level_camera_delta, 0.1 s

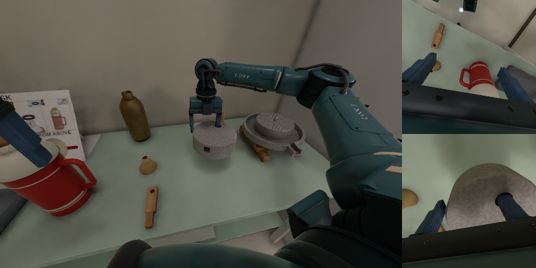R 14 306 422, -2 99 -11, 99 3 11, 86. L -270 134 98, 0 100 0, -91 0 -41, 110. Base. Head -24 38. Camera 1259, 0 62 79, 100 0 0

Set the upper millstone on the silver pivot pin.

R529470502497478497490 L500500498500500500500 B500500500
